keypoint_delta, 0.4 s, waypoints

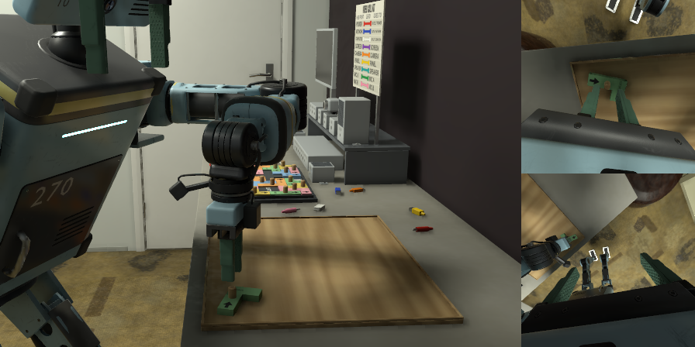R -146 30 647, 0 100 0, -38 0 -93, 110. L -46 374 853, 0 100 0, 24 0 97, 30. Base. Camera 444, 0 24 97, 100 0 0

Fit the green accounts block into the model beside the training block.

R500500500 L501534499499500499499500499 B500500500
